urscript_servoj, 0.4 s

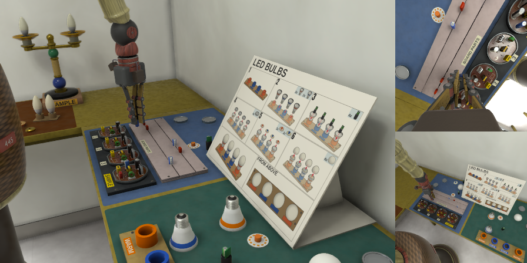R joints -50 35 43 82 -1 18 82, 379 407 864, 1 0 -100, -51 -86 0, 10. Torso joints 408. Base. Camera 735 -705 1286, -13 91 -39, 99 11 -6
servoj([-0.8665, 0.6194, 0.7581, 1.4373, -0.0250, 0.3187, 1.4271])
rq_move(237)
set_torso([0.408])
set_base([0.000, 0.000, 0.0000])

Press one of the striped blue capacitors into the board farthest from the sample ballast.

servoj([-1.0820, 0.6042, 0.7677, 1.4629, -0.0200, 0.2986, 0.7776])
rq_move(255)
set_base([0.000, 0.000, -0.0001])
